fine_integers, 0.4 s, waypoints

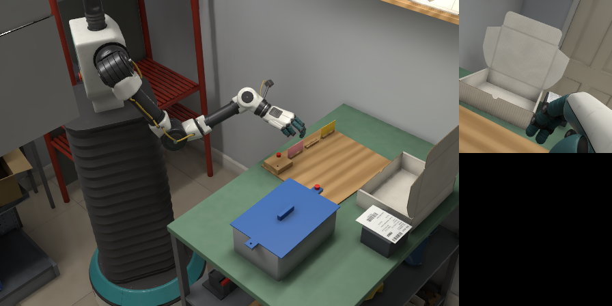R 594 -376 1044, 48 -16 -86, 41 -83 39, 31, tips 15 24 125, 24 70 125, 6 70 125, -10 40 66, -22 39 60. Base. Camera -122 -1918 2321, 22 75 -63, 95 -32 -5
59409,-37647,104432,26753,7373,6279,3138,1509,2353,12456,2390,7008,12530,643,6972,12513,-1010,4033,6566,-2163,3863,5964,0,0,0

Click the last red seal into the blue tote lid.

58053,-34580,103416,28143,6084,5459,3147,1524,2295,12454,2388,7013,12528,641,6967,12516,-1014,4044,6529,-2138,3858,5969,-5,2,0
